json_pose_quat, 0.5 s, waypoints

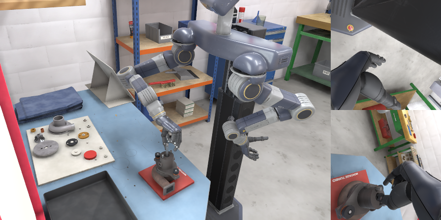R 325 94 164, 23 29 -93, -67 74 7, 11, tips 15 29 124, 15 66 125, 7 43 71, -10 41 66, -22 40 57. L -148 185 60, -91 39 -14, -2 29 96, 96, tips 15 12 123, 21 -106 124, 4 -106 125, -13 -107 122, -28 -104 102. Base. Camera 825 841 869, -46 -73 -50, -86 51 3
{"right": {"position": [0.325, 0.094, 0.164], "rotation": [0.161, -0.349, 0.918, 0.097], "gripper": 0.011, "thumb": [0.015, 0.029, 0.124], "index": [0.015, 0.066, 0.125], "middle": [0.007, 0.043, 0.071], "ring": [-0.010, 0.041, 0.066], "little": [-0.022, 0.040, 0.057]}, "left": {"position": [-0.148, 0.185, 0.060], "rotation": [0.429, 0.331, -0.678, -0.497], "gripper": 0.096, "thumb": [0.015, 0.012, 0.123], "index": [0.021, -0.106, 0.124], "middle": [0.004, -0.106, 0.125], "ring": [-0.013, -0.107, 0.122], "little": [-0.028, -0.104, 0.102]}, "base": [0.000, 0.000, 0.000]}

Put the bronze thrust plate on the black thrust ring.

{"right": {"position": [0.339, 0.068, 0.239], "rotation": [0.160, -0.351, 0.918, 0.093], "index": [0.015, 0.065, 0.125], "middle": [0.006, 0.044, 0.074], "ring": [-0.010, 0.040, 0.067], "little": [-0.022, 0.040, 0.059]}, "left": {"position": [-0.148, 0.184, 0.060], "rotation": [0.428, 0.331, -0.678, -0.497]}}
